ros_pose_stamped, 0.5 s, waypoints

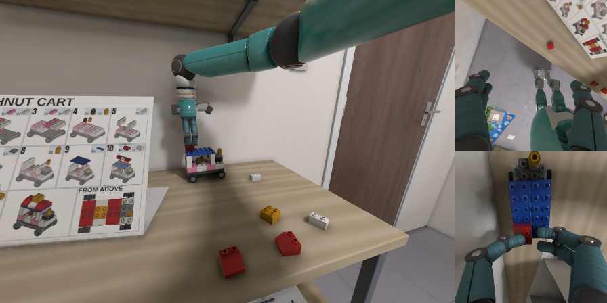R 614 -341 118, 1 -1 -100, -91 42 -1, 16, tips 0 -18 133, 12 16 131, -12 16 131. L 456 221 341, 0 0 -100, 0 -100 0, 126, tips 0 75 145, 12 -74 147, -12 -74 147. Base. Head -46 15. Camera 170 -67 236, 67 -69 -26, -72 -70 0
right_pose: {position: {x: 0.6141, y: -0.3410, z: 0.1177}, orientation: {x: -0.540, y: 0.842, z: -0.005, w: 0.001}}
right_gripper: {position: 0.0163}
right_thumb: {thumb_x: 0.0000, thumb_y: -0.0177, thumb_z: 0.1325}
right_index: {index_x: 0.0115, index_y: 0.0158, index_z: 0.1309}
right_middle: {middle_x: -0.0115, middle_y: 0.0156, middle_z: 0.1305}
left_pose: {position: {x: 0.4559, y: 0.2207, z: 0.3409}, orientation: {x: 1.000, y: 0.002, z: 0.001, w: 0.001}}
left_gripper: {position: 0.1261}
left_thumb: {thumb_x: 0.0000, thumb_y: 0.0751, thumb_z: 0.1454}
left_index: {index_x: 0.0115, index_y: -0.0740, index_z: 0.1465}
left_middle: {middle_x: -0.0115, middle_y: -0.0741, middle_z: 0.1465}
base: {forward: 0.0000, left: 0.0000, turn_left: 0.000}
head: {pan: -0.801, tilt: 0.268}

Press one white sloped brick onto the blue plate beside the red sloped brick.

right_pose: {position: {x: 0.5654, y: -0.3821, z: 0.1461}, orientation: {x: -0.526, y: 0.851, z: -0.003, w: 0.000}}
right_gripper: {position: 0.0140}
right_thumb: {thumb_x: 0.0000, thumb_y: -0.0161, thumb_z: 0.1300}
right_index: {index_x: 0.0115, index_y: 0.0154, index_z: 0.1308}
right_middle: {middle_x: -0.0115, middle_y: 0.0146, middle_z: 0.1305}
left_pose: {position: {x: 0.4561, y: 0.2201, z: 0.3419}, orientation: {x: 1.000, y: 0.002, z: 0.001, w: 0.001}}
base: {forward: 0.0001, left: 0.0000, turn_left: 0.000}
head: {pan: -0.799, tilt: 0.269}
